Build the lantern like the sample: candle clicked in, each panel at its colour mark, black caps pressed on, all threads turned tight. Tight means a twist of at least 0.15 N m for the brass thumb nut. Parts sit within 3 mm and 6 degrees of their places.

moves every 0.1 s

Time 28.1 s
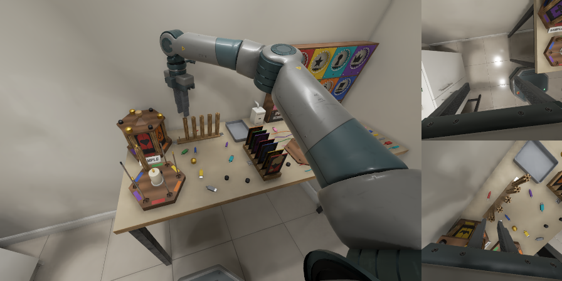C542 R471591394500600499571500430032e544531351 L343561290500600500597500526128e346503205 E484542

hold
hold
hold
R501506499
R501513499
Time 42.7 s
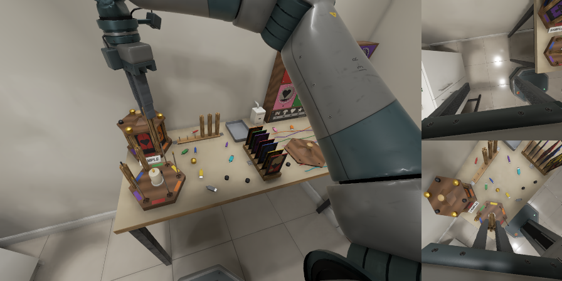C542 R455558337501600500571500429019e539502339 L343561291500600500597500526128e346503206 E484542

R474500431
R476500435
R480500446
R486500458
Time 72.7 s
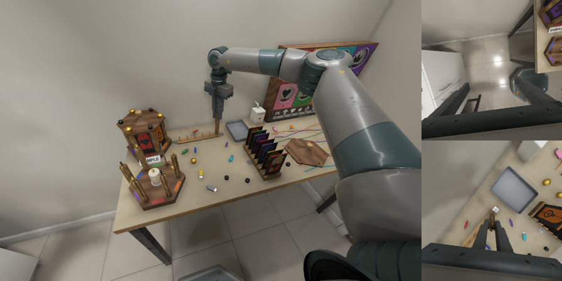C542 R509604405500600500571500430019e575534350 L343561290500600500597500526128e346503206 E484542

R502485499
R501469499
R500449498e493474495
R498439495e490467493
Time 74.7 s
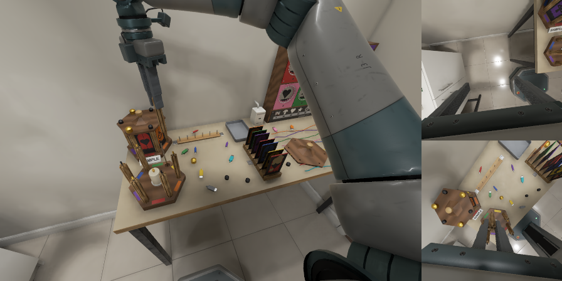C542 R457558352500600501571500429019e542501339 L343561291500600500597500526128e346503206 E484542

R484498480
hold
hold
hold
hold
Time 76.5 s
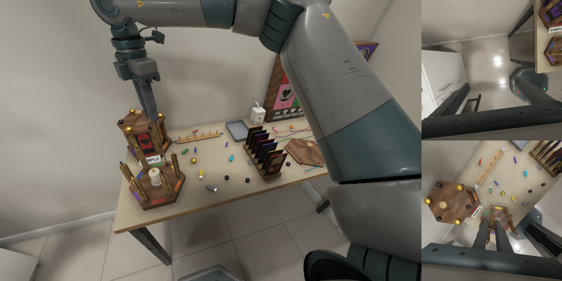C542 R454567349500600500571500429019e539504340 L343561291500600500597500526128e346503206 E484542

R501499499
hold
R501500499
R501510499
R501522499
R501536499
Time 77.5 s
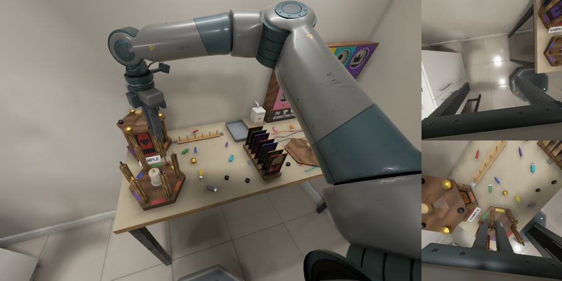C542 R454588349500600500571500429019e539512345 L343561291500600500597500526128e346503206 E484542

R501547499
R501537499
R501528499
R501518499
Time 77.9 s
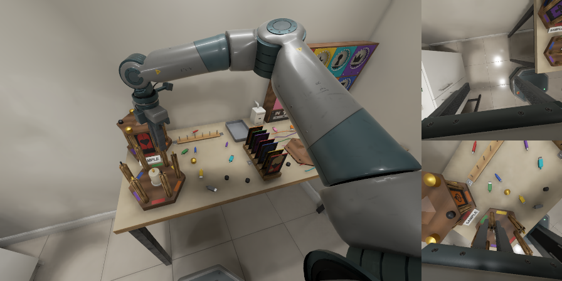C542 R454600349500600500571500429019e539519347 L343561291500600500597500526128e346503206 E484542

R501512499
R501507499
hold
hold
R501501499500500500513
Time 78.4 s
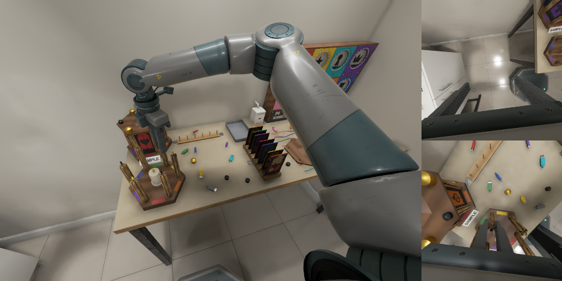C542 R454602349500600500571500429019e538521348 L343561291500600500597500526128e346503206 E484542

hold
hold
hold
R502496499
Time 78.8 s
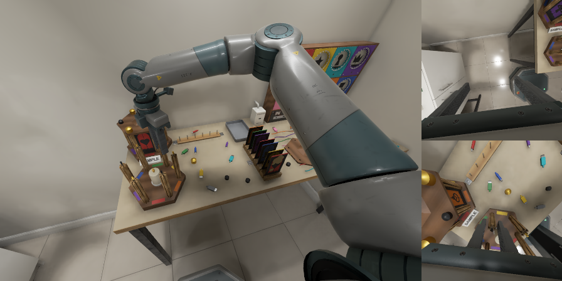C542 R454602349500600500571500429032e538521348 L343561291500600500597500526128e346503206 E484542

R501484499
R501469499
R502451500500501500500
R507441499e506470489
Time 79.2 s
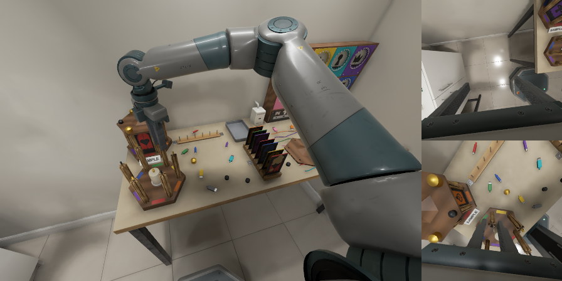C542 R454595349500600500571500429032e539517346 L343561291500600500597500526128e346503206 E484542

R524447498500503500500e522470491
R543461497500506500500
R559480497500508500500
R568494497499510500481
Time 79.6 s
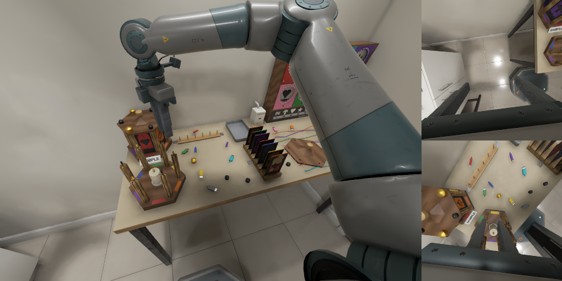C542 R464581348500600501567501425032e550509344 L343561291500600500597500526128e346503206 E484542

R572504497499510500500
R573508496499510500500e568502496
R573509496500510499500
R574509495500511499500
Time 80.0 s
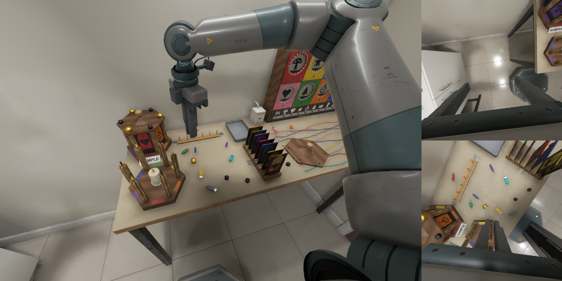C542 R487583347499600500558501419013e572509343 L343561291500600500597500526128e346503206 E484542

R574508495500511499500
R574509496499511500500
R574509496499510500500e569513480
R573509496499510500500
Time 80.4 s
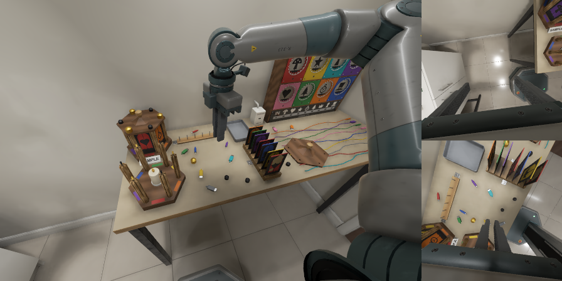C542 R510586346499600500548501412013e595512338 L343561291500600500597500526128e346503206 E484542

R573509496500510499500
R573509495500510499500
R574509496500511499500e564523465
R573509496500511499500e562525462
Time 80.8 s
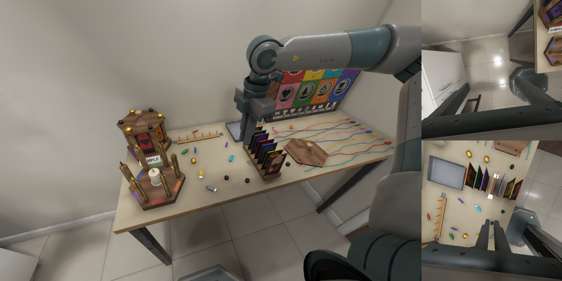C542 R533589344499600500538501407013e616519328 L342561291500600500597500526128e345503206 E484542

R571509496500510499500e558526460
R565508496500509499500e551528462
R555507496500508499500e541524466
R542505497500506500500
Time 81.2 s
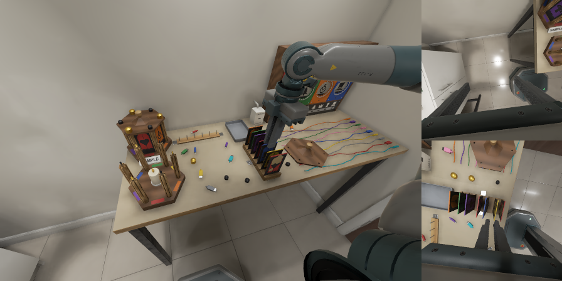C542 R553592343500600500528501404013e634527315 L342561291500600500597500526128e345503206 E484542

R526503498
hold
hold
hold
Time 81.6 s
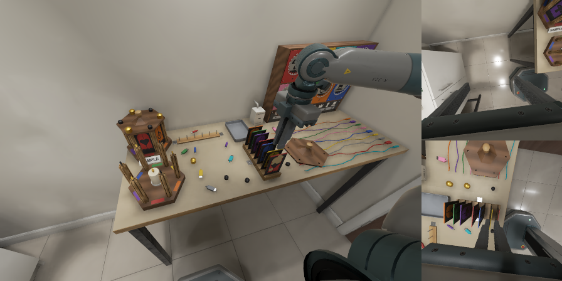C542 R560593343499600500525500403013e638531310 L342561291500600500597500526128e345503206 E484542

R501499499
hold
R501500499
R501506500
R501514502500499500500
R501522502
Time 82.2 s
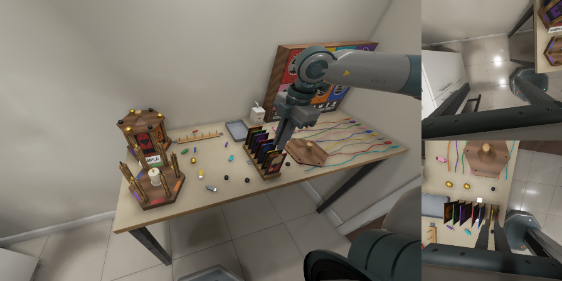C542 R560594343500600500525500403013e639531310 L342561291500600500597500526128e345503206 E484542

R501527501
R501526500
R500522499500500500500
R500515499
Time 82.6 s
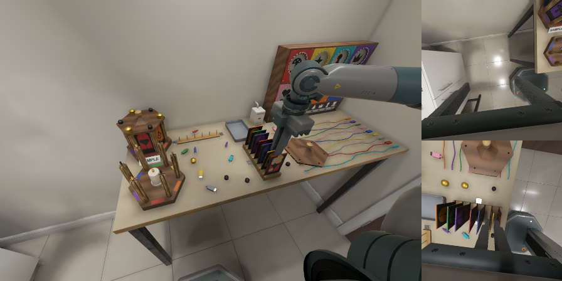C542 R560602344500600500526500403013e639535311 L342561291500600500597500526128e345503206 E484542

R500510499
hold
hold
hold
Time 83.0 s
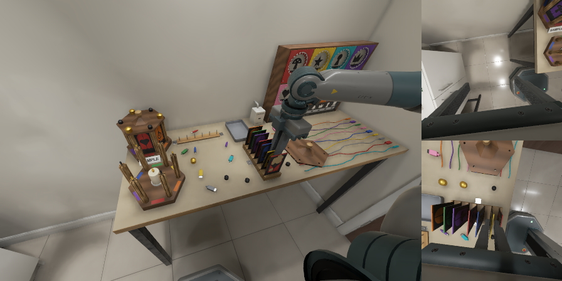C542 R560605344500600500525500403013e639536311 L342561291500600500597500526128e345503206 E484542

R501500499500500500487
hold
hold
hold
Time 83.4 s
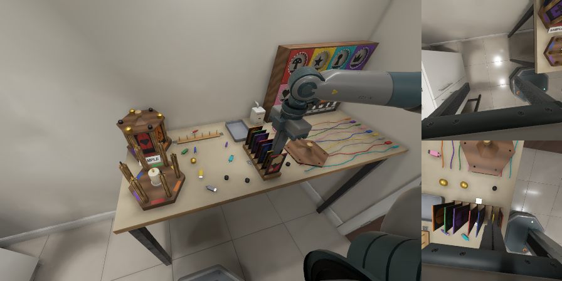C542 R560605344500600501525501403001e639536311 L342561291500600500597500526128e345503206 E484542

hold
hold
R501484497e496489501
R501468497
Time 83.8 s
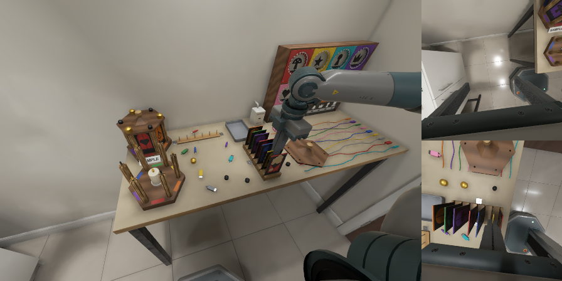C542 R560604344500600501525501403001e639535311 L342561291500600500597500526128e345503206 E484542

R500448497
R500434498
R500427499
R500425499e490469499
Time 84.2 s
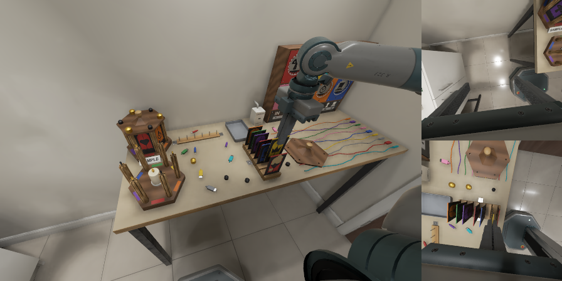C542 R560586344500600500525500403001e638529310 L342561291500600500597500526128e345503206 E484542

R498425499500498500500e487466500
R495427498500496500500e484465502
R484440498500490499500e478467509
R472457497500483499500e472469515
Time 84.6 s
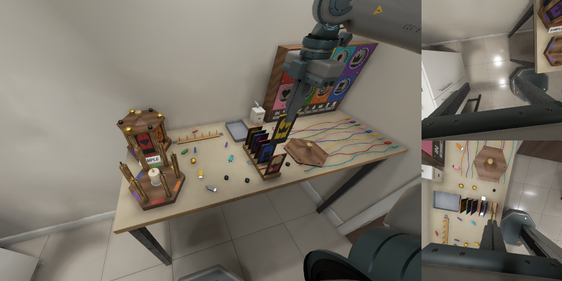C542 R558564344500600500529501404001e634518310 L342561291500600500597500526128e345503206 E484542

R463475498499478499500e468474520
R459487498500475500500e467479521
R458494498500474500500
R458496497500474501500
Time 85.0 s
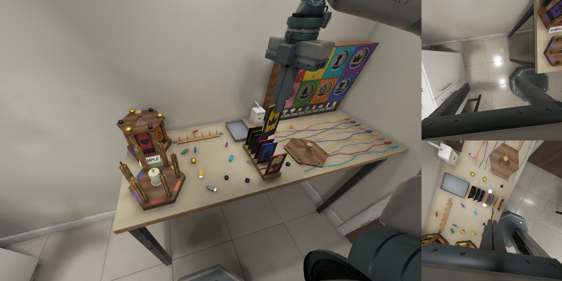C542 R546557343501600500553500415001e624510317 L342561291500600500597500526128e345503206 E484542

R457497497500474501500
R457498497500474501500
R457498497500474500500e463489521
R457498498500474500500e462489520
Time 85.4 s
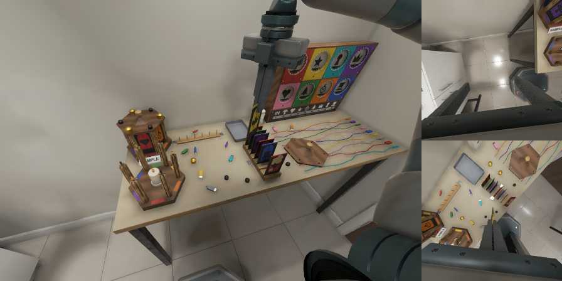C542 R532556343500600500575500434001e613507324 L342561291500600500597500526128e345503206 E484542

R458498498500474500500e462491520
R458498498500474501500e462493519
R458498497500474501500
R458499497500474501500
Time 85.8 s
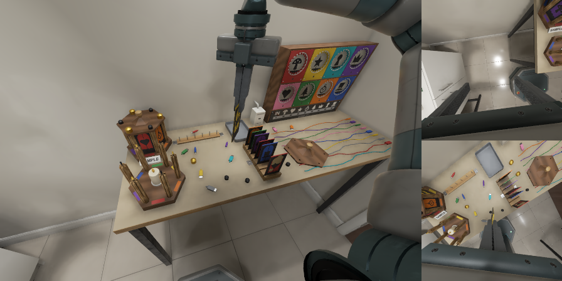C542 R518556343500600500591500458001e601504330 L342561291500600500597500526128e345503206 E484542

R458498498500473501500
R458498498500473500500
R458498498500474500500e457498515
R458498497500474500500e457498513
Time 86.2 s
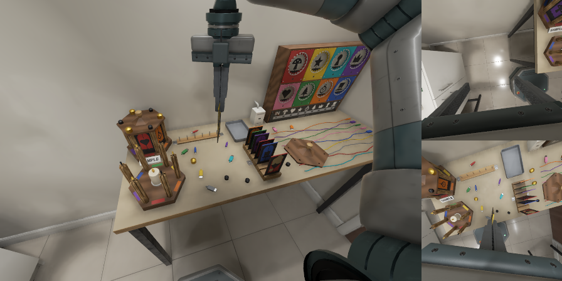C542 R505556343501600500599499486001e588503336 L342561291500600500597500526128e346503206 E484542

R458498497500474501500e457500512
R458498497500474501500e457501511
R458498498500474501500
R458498498500474501500
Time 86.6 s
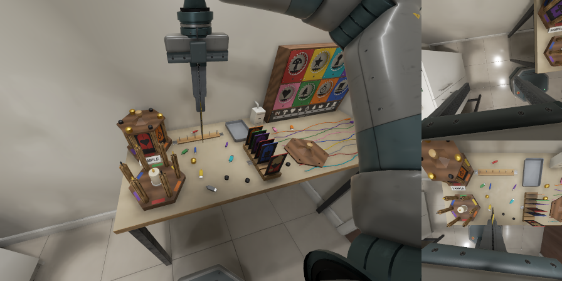C542 R491555342501600500599500515001e574503339 L343561291500600500597500526128e346503206 E484542

R458498498500474501500
R458498498500474500500
R458498498501474500500
R458499497501474500500e455504503
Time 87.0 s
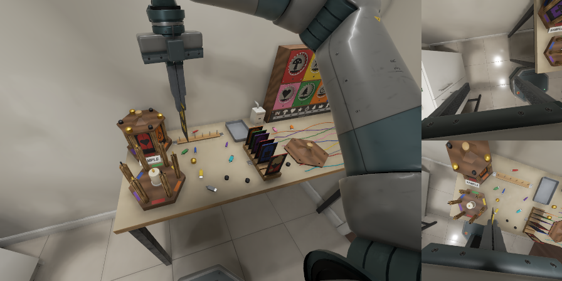C542 R477555342501600500591500542001e560505342 L343561291500600500597500526128e346503206 E484542

R458503497500474501500e456506502
R460507498500475501500
R469515498500480501500
R479520498500486501500
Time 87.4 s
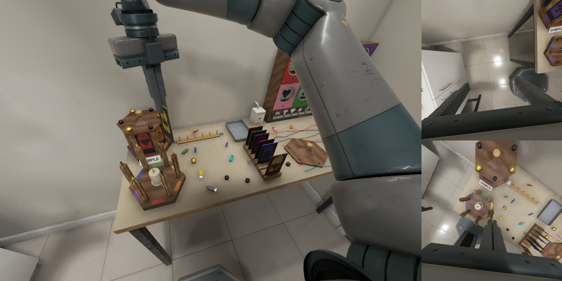C542 R464557342501600499576500565001e547507343 L343561291500600500597500526128e346503206 E484542

R489517499
hold
hold
hold
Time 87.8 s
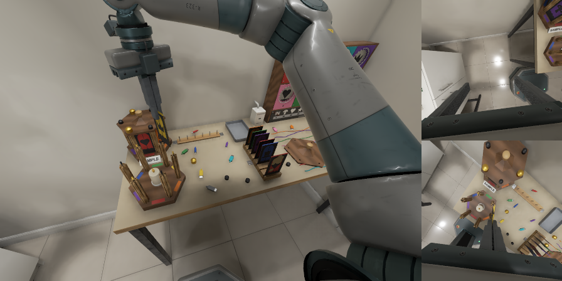C542 R461561342500600499571500570001e545510344 L343561291500600500597500526128e346503206 E484542

hold
hold
R501506499
R501513499
R502517499
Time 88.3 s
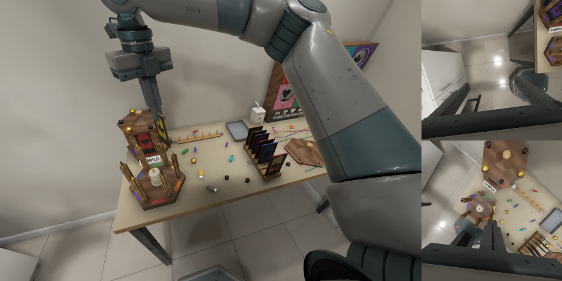C542 R461563342500600500571500570001e545511345 L343561291500600500597500526128e346503206 E484542

R502516499
R501516499
R501516499
R501514499
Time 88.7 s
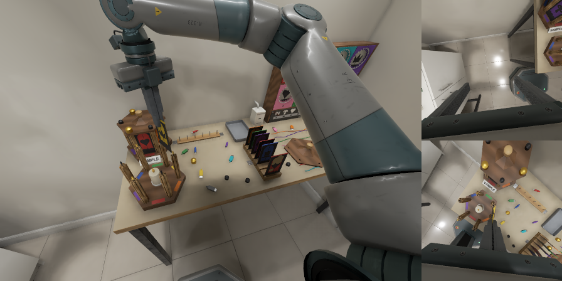C542 R461568342500600500571500570001e545514346 L343561291500600500597500526128e346503206 E484542

R502511499
hold
R501503499
hold
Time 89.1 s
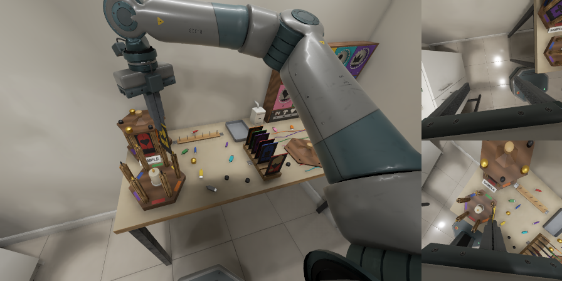C542 R461571342500600500571500570001e545515347 L343561291500600500597500526128e346503206 E484542

R501500499
hold
hold
R502511499
R502525499e498511504
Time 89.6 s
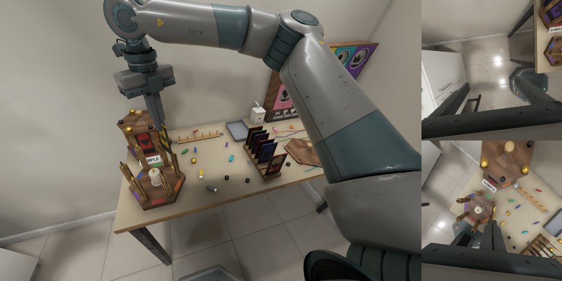C542 R461572342500600500571500570001e545516347 L343561291500600500597500526128e346503206 E484542

R501542500
R501552500
R501555499500500500500
R502552499
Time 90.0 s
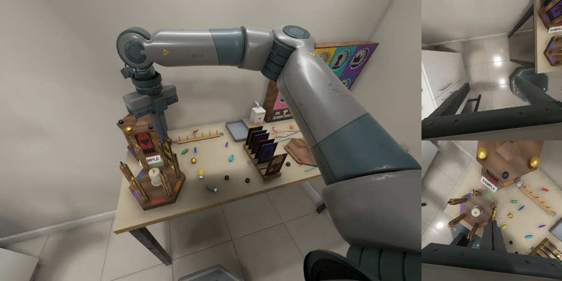C542 R461587342500600500571500570001e546523349 L343561291500600500597500526128e346503206 E484542

R502542499
R502532499
R501521499
R501514499
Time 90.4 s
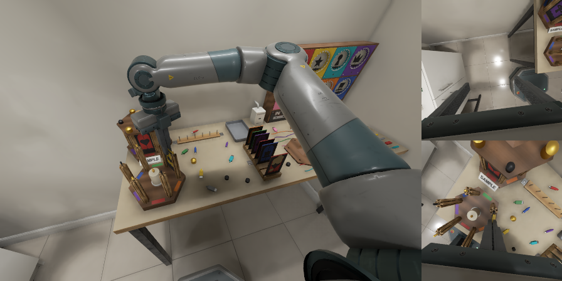C542 R461599342500600500571500570001e546530351 L343561291500600500597500526128e346503206 E484542

R501508499
hold
hold
hold
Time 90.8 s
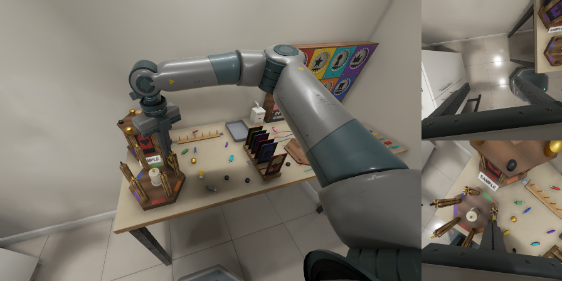C542 R461601342500600500571500570001e545531352 L343561291500600500597500526128e346503206 E484542

R501502500500499500512
hold
R501501499
R501498499
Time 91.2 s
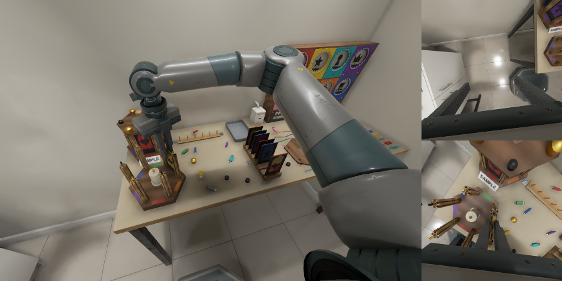C542 R461602342500600500571500571013e546532352 L343561291500600500597500526128e346503206 E484542

R501495499
R502484499
R502469500500501500500e499480495
R505452500500503500500
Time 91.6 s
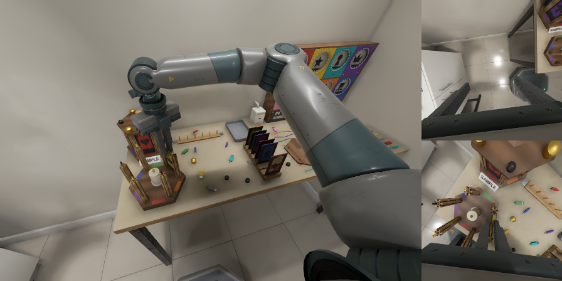C542 R461598342500600500571500571013e546530351 L343561291500600500597500526128e346503206 E484542

R509442500500506500500
R520448501500512500500
R530462502500518500500
R538480504500522500500
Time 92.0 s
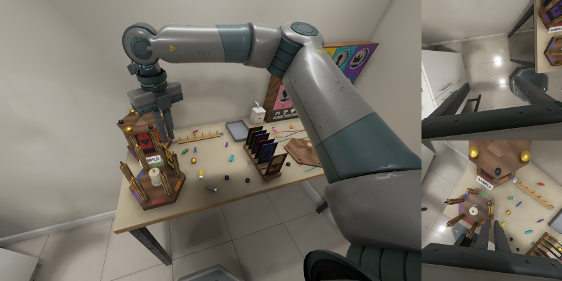C542 R466582343500600500578500562013e551520349 L343561291500600500597500526128e346503206 E484542

R541492505500524500500
R541500504500525500500e539495498
R541503504500525500500e539497497
R541505504500525500500e539498496
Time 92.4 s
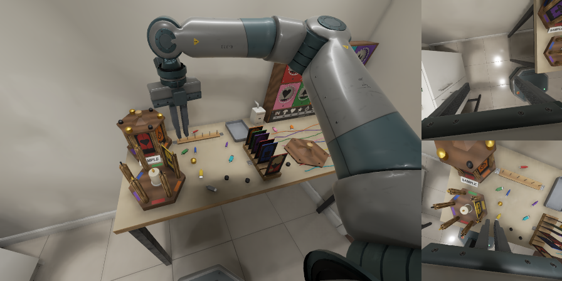C542 R478581344500600500592500539013e563518348 L343561291500600500597500526128e346503206 E484542

R542505504500525500500
R542505504500525500500
R542506504500525500500
R542506504500525500500
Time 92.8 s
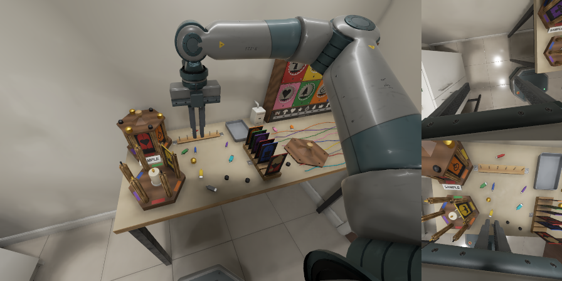C542 R491582345500600501599500512013e576518346 L343561291500600500597500526128e346503206 E484542

R541505505499525500500
R541505505499525500500e538502490
R542505504500525499500
R542505504500526499500
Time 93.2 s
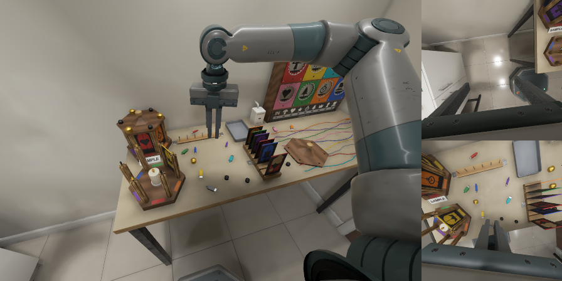C542 R504584347500600500599500485013e589519342 L343561291500600500597500526128e346503206 E484542

R542506504500525500500
R541506504500525500500
R542506504500525500500
R542506504500525500500e536507484
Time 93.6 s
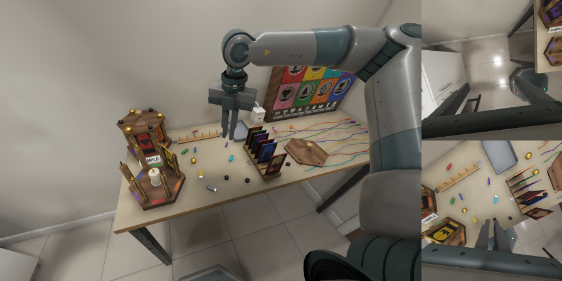C542 R517586348500600500591500458013e601521338 L343561291500600500597500526128e345503206 E484542

R542505504500525500500e535507483
R541505504500525500500e534506482
R541506504500525500500
R541506504500525500500
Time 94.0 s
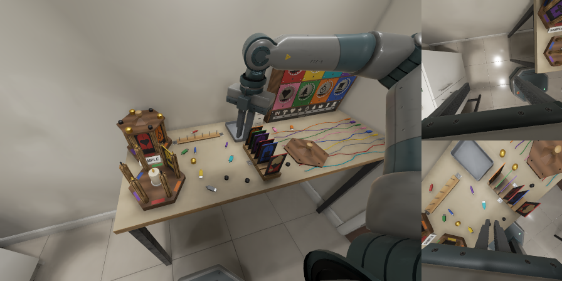C542 R530589350500600500576500434013e613523332 L342561291500600500597500526128e345503206 E484542

R541506505500526499500
R541505505500526499500
R541505504500525500500
R541505504500525500500
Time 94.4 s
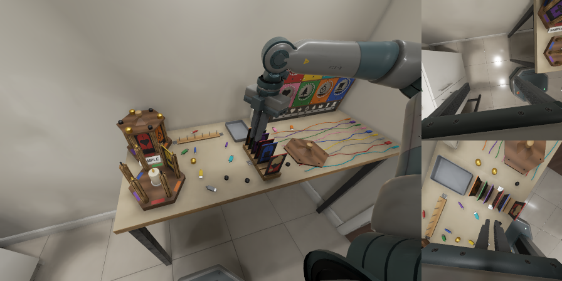C542 R542591351500600500554500416013e623527325 L342561291500600500597500526128e345503206 E484542

R541506504500525500500e528511477
R538505504500523499500e525509479
R533504503500520500500e519508482
R522502502500513500500
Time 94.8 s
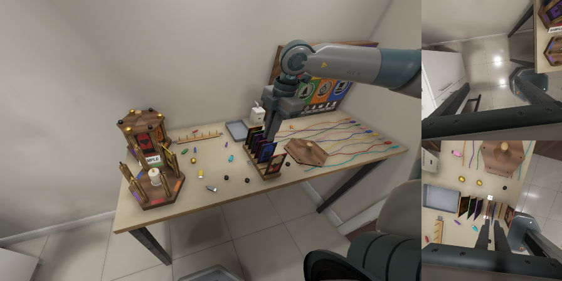C542 R554592352500600500531500405013e632530318 L342561291500600500597500526128e345503206 E484542

hold
R505500500
hold
hold
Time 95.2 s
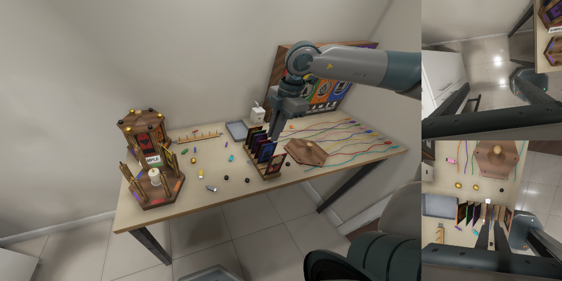C542 R557593353500600500525500403013e634531316 L342561291500600500597500526128e345503206 E484542

hold
R501506499
R501514499
R501523499
R501528499
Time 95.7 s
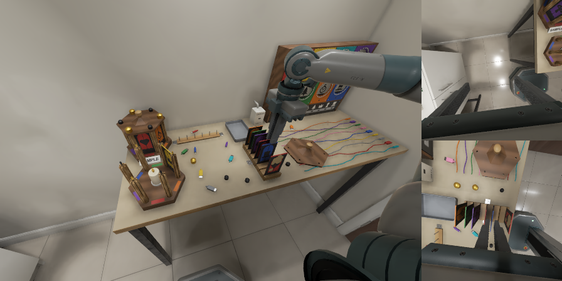C542 R558596353500600500525500403013e634533316 L342561291500600500597500526128e345503206 E484542

R501526499
R501522499
R501515499
R501510499
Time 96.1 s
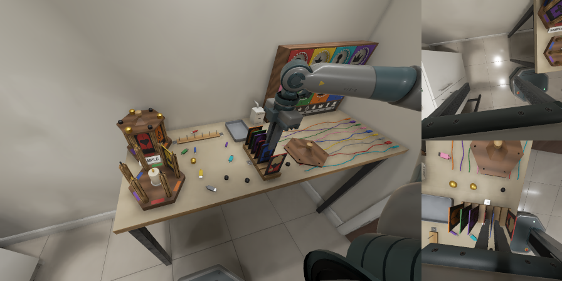C542 R558604353500600500525500403013e635536316 L342561291500600500597500526128e345503206 E484542

R500505499
hold
hold
R500500499500500500487
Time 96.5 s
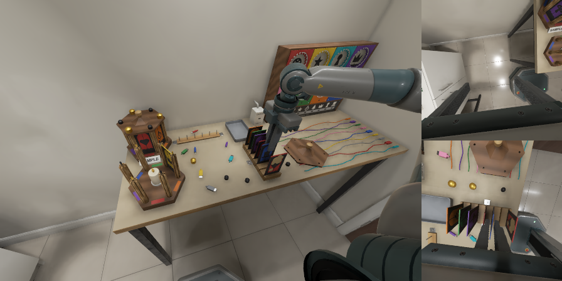C542 R558605353500600500525500403013e635537317 L342561291500600500597500526128e345503206 E484542

hold
hold
R500499500501500500500
R500499501
hold
